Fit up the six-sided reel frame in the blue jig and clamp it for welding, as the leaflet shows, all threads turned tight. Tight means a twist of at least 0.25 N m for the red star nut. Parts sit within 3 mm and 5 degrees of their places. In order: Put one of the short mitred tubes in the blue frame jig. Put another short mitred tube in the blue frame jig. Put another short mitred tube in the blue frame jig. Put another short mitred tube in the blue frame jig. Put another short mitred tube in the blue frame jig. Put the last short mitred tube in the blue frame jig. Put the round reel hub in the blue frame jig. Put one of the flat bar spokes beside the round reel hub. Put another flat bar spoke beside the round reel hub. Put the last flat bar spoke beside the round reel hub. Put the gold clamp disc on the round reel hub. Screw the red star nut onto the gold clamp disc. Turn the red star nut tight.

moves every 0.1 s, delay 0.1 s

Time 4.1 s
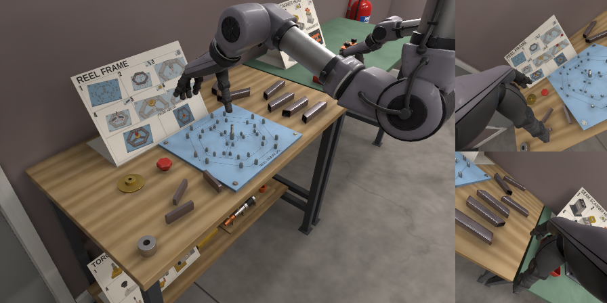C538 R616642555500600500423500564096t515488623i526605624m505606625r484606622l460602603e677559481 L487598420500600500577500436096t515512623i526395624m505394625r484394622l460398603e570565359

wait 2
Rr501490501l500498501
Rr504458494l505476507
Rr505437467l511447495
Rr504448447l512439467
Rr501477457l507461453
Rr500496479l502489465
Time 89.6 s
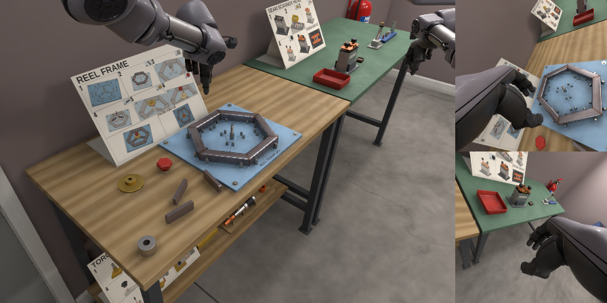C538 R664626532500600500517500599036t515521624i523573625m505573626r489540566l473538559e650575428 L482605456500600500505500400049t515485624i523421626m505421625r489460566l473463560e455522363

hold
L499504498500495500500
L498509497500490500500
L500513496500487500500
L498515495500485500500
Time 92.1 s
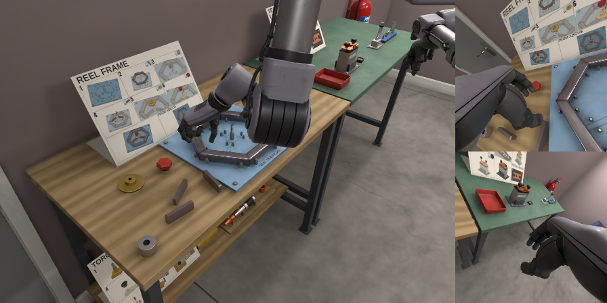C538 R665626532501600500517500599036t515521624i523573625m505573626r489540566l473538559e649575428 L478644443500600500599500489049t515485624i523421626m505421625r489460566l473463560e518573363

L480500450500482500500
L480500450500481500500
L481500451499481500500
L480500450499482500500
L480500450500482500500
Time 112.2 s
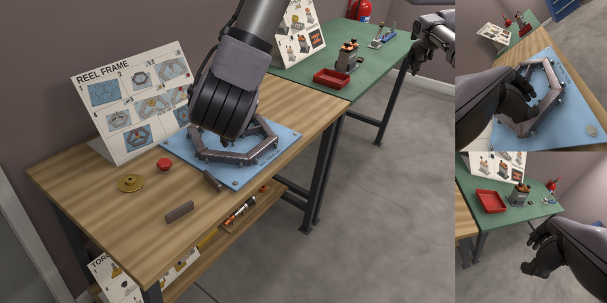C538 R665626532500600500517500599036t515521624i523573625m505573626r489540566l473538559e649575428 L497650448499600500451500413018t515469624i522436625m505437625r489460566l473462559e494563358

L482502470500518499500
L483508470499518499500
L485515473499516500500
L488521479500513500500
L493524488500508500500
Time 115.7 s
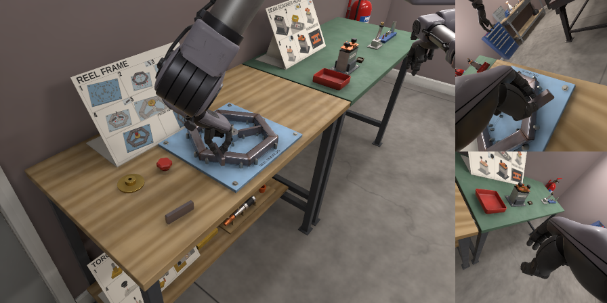C538 R665626532501600500517500599036t515521624i523573625m505573626r489540566l473538559e649575428 L491653444500600500405500470004t515462623i521443625m505444625r488459557l473461552e483563373

L509499530500518500500r500499499l500499500
L509500531500517500500
L509501530500516500500
L509502526500515501500
L507504521500513501500
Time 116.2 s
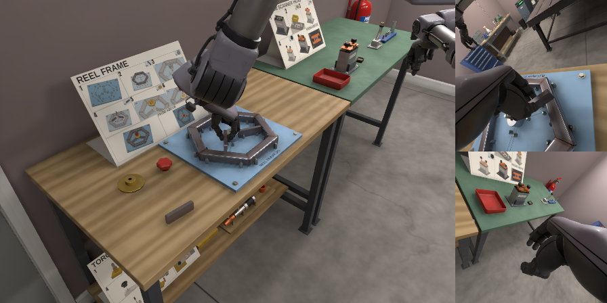C538 R665626532501600500517500599036t515521624i523573625m505573626r489540566l473538559e649575428 L496653461500600500400500502004t515462623i521443625m505444625r488457556l472460551e494572395

L505505516500509500500
L503504509500505500500
L501502502
hold
hold
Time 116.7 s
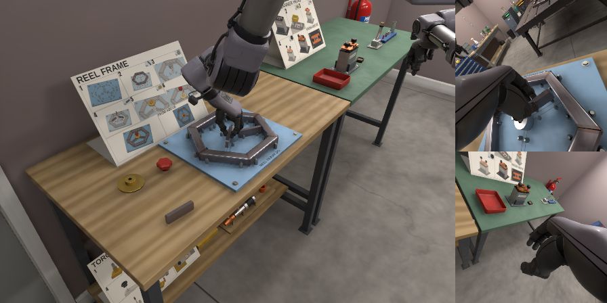C538 R665626532501600500517500599036t515521624i523573625m505573626r489540566l473538559e649575428 L499655468500600501402500518004t515462623i521443625m505444625r488457556l472460551e500573408

hold
L499501499498502497500t504469484
L498503498498504495500
L498506500499502497500
L500509499
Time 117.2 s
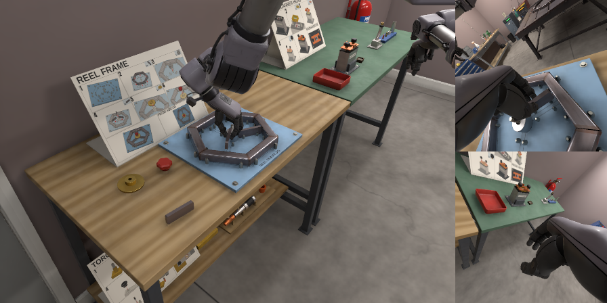C538 R665626532501600500517500599036t515521624i523573625m505573626r489540566l473538559e649575428 L498656467504600499402504520004t515462623i521443625m505444625r488457556l472460551e500573411

L501511500
L500511500
L500510498
L500509499
L499507500
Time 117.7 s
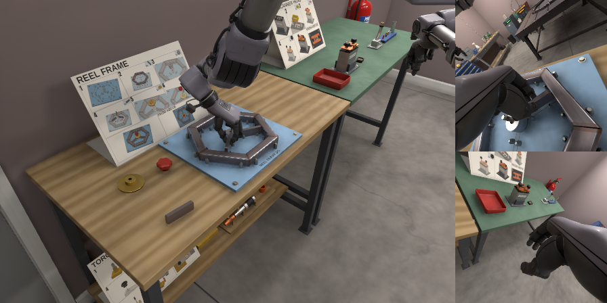C538 R665626532501600500517500599036t515521624i523573625m505573626r489540566l473538559e649575428 L498662467505600498402505520004t514462623i521444625m505444625r488457556l472460551e502572416

L500506500t503476489i499515494m500514492
L500504500t501491497i500505498m500505498
L500502500t500501500i500499500m500499500
hold
Li500499500m500499500
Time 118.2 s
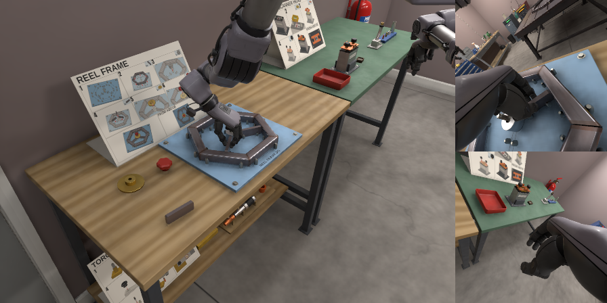C538 R665626532501600500517500599036t515521624i523573625m505573626r489540566l473538559e649575428 L498665467505600498402505520005t515463623i521443625m505443625r488457556l472460551e502571419

Lt500500499
Lt500502500i500498500m500497500
L500498500
L499487499500501499500t500504500i500496500m500496500
L497476495t500502500i500498500r500501502l500501502
L492471483500504501500t500503501i500498500m500498500r500502506l500501504
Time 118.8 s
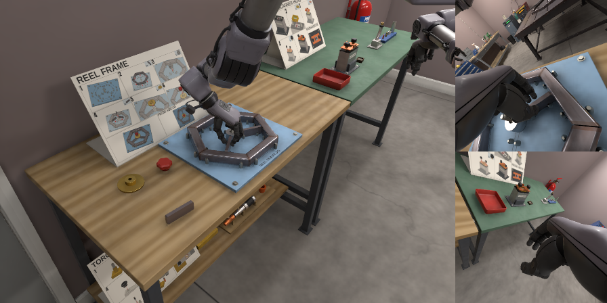C538 R665626532501600500517500599036t515521624i523573625m505573626r489540566l473538559e649575428 L498661467505600498402505521014t514467623i522438625m505438626r488457556l472460551e502572416

L486471470501508501500i500499500r500502508l500501504
L481480459501511501500r500502506l500501505
L479490455500512501500r500501504l500501504
L479496454500512500500r500500503l500501503
L478499453501512501500l500501502
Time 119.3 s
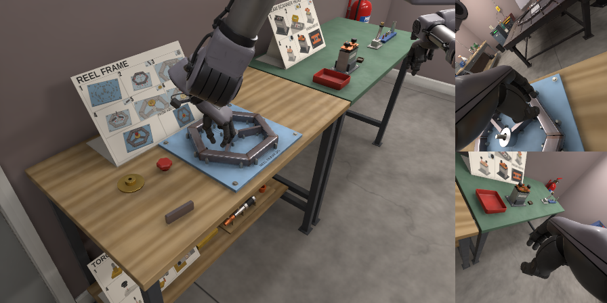C538 R665626532500600500517500599036t515521624i523573625m505573626r489540566l473538559e650575428 L489650447502600499407502538018t514470624i522437625m505437626r489460564l473462558e491571394

L477500453501512501500
L477500453500513501500
L477500453500513501500
L478500454500512501500
L478502453500512500500
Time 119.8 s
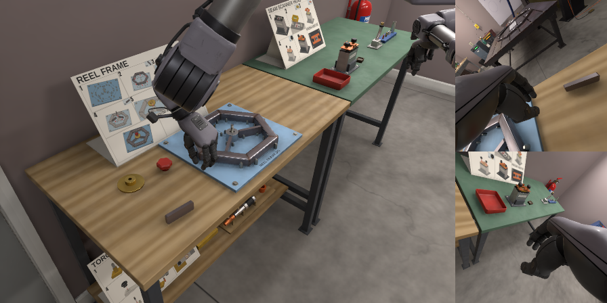C538 R665626532500600500517500599036t515521624i523573625m505573626r489540566l473538559e650575428 L477650421500600500419500559018t514470624i522437625m505437626r489460566l473463559e481562375

L479505455500512500500
L480511458500511500500
L482517464500509500500
L488522476500506500500
L495523488500503500500
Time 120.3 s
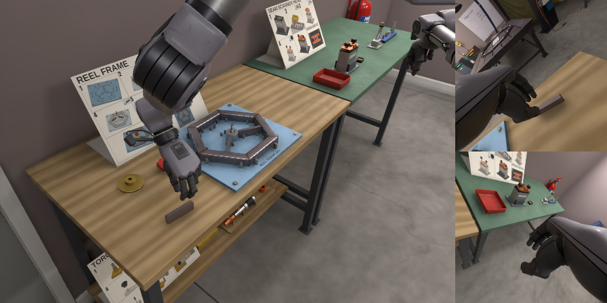C538 R665626532500600500517500599036t515521624i523573625m505573626r489540566l473538559e650575428 L467656399500600501432500573018t514470624i522437625m505437626r489460566l473463559e477555364

L499515496499502501500
L500507499499501501500
hold
hold
hold
L499504501
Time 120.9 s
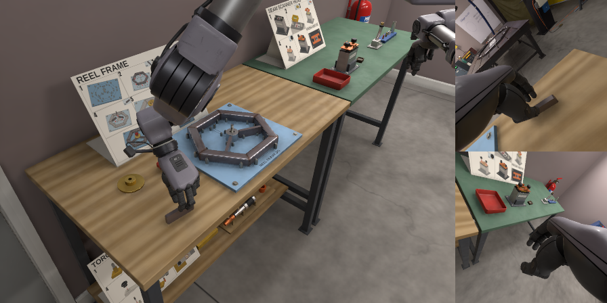C538 R665626532501600500517500599036t515521624i523573625m505573626r489540566l473538559e649575428 L466662397500600500434500575018t514470624i522437625m505437626r489460566l473463559e481559367

L499509501
L500511501
L500511501t501498500i500502500m500502500
L500508500t501495500i499505500m500506500
L500506500t500495500i499505500
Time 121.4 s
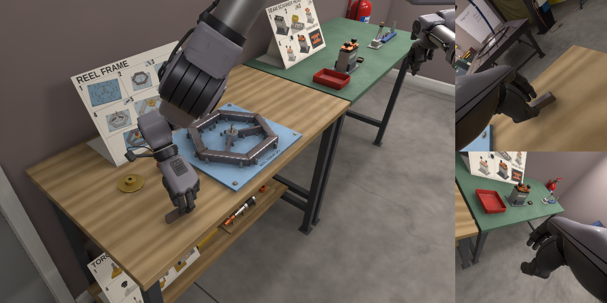C538 R665626532501600500517500599036t515521624i523573625m505573626r489540566l473538559e649575428 L466665397500600500434500575018t514470624i522437625m505437626r489460566l473463559e484563370

Lt500495500i499506500m500506500
Lt500495500i499506500m500506500
Lt500500499m500501500
L500501501t501486495i499507497m500507496r500500499l500500499
Lt503472488i499513494m500513492r500500497l500500497
